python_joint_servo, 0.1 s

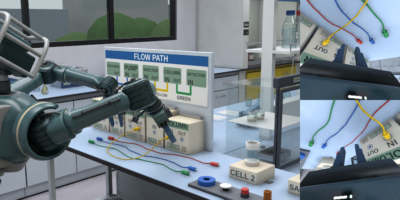R joints 124 47 -120 103 -98 79 -91, 536 -295 88, 39 -28 -87, 59 81 1, 30. L joints 114 7 -108 83 -92 88 -72, 537 36 89, 40 28 -87, -58 82 0, 30. Torso joints 277. Base. Camera -585 -1374 521, 67 72 -18, 73 -69 -1
right.servo_j([2.165, 0.826, -2.102, 1.797, -1.715, 1.384, -1.583])
right.gripper.move(0.030)
left.servo_j([1.998, 0.129, -1.878, 1.456, -1.608, 1.542, -1.253])
left.gripper.move(0.030)
torso.move(0.277)
base.move(0.000, 0.000, 0.000)

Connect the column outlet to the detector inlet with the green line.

right.servo_j([2.185, 0.862, -2.126, 1.812, -1.715, 1.467, -1.458])
left.servo_j([2.009, 0.135, -1.886, 1.478, -1.564, 1.619, -1.090])
